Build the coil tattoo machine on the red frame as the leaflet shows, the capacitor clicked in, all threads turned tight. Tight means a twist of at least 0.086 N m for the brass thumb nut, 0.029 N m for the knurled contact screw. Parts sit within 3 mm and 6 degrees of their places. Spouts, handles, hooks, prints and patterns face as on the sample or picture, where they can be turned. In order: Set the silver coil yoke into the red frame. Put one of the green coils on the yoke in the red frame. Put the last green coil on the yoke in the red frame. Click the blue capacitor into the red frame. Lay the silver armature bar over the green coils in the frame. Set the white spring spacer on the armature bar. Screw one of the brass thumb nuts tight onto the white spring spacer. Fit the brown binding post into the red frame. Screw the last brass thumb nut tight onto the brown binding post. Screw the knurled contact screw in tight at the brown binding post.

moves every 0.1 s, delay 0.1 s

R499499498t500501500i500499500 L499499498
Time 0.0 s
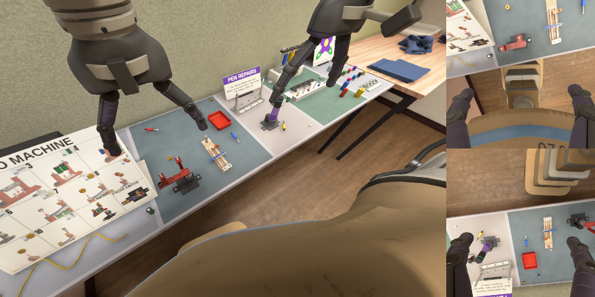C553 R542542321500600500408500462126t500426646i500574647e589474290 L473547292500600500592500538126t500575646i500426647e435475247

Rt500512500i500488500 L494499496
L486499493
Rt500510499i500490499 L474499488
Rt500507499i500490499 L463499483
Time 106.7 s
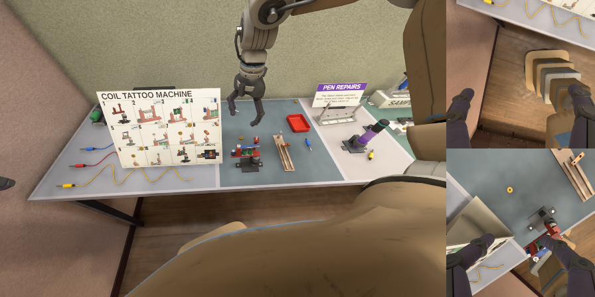C553 R517584346500600500582500443057t500458646i500531647e564497322 L406547263500600500592500538126t500575646i500426647e389479211

R506505524501478500500t500512500i500494500
R505506522500479500500t500512500i500496500e491510505
R505508520501478500500t500513500e492514507
R504511516501479500500t500507498i500487496e493514507
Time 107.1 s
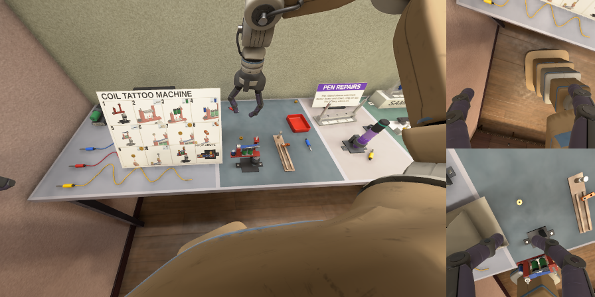C553 R519586356500600499595500470034t500472647i500522647e561501324 L406547263500600500592500538126t500575646i500426647e389479211

R503514512501478500500t500504500i500499500e493514507
R503517509500479500500e494516508
R502520505500480500500e496516507
R501522503501483500500t500501500e498517507
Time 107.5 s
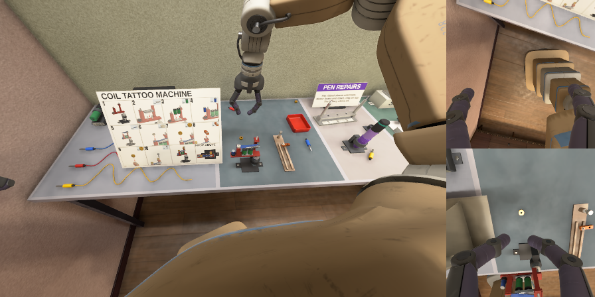C553 R520593361500600499600500500025t500478646i500520647e560506326 L406547263500600500592500538126t500575646i500426647e389479211

R501524501501489500500i500501500e499519507
R501524499e500520507
R501524498
R501525499
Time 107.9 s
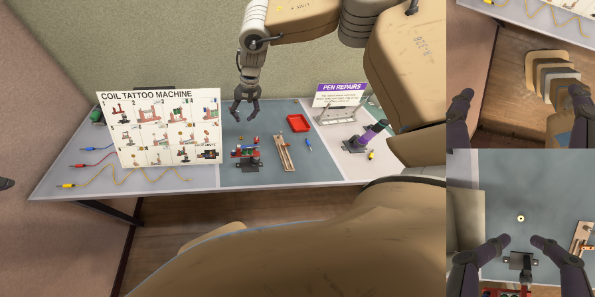C553 R520603362500600500599500513026t500478646i500521647e560514329 L406547263500600500592500538126t500575646i500426647e389479210

R501525499e499522506
R500525499
R501522499
R500518499
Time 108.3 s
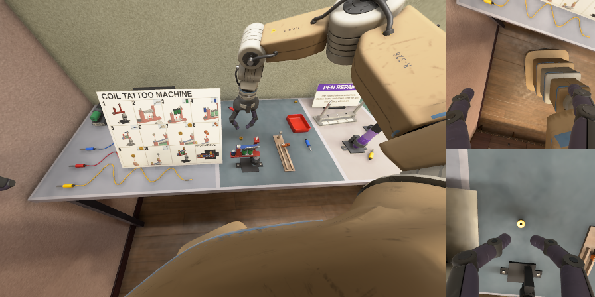C553 R520614362500600500599500513026t500478646i500521647e559522331 L406547263500600500592500538126t500575646i500426647e389479211

R500512498
R501508498
R501503499
hold
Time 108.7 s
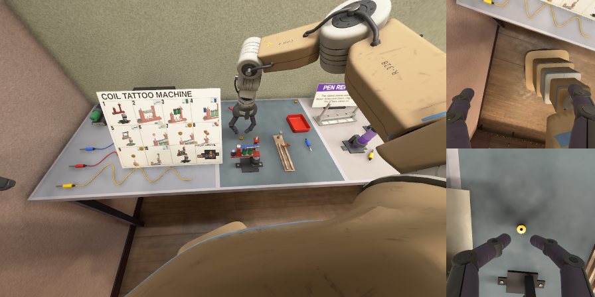C553 R520619362500600500599500513026t500478646i500521647e559524331 L406547263500600500592500538126t500575646i500426647e389479211

hold
hold
R501504499
R502510499
R502517499
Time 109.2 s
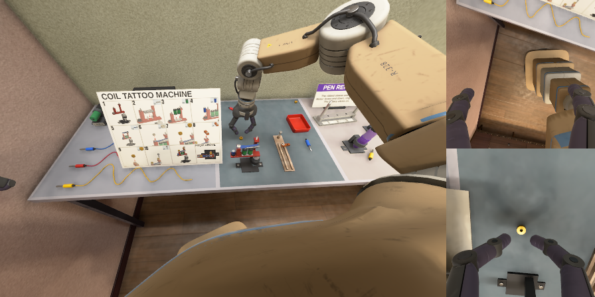C553 R520621362500600500599500513026t500478646i500521647e558526332 L406547263500600500592500538126t500575646i500426647e389479211

R501519499
R501517499
R501513499
hold
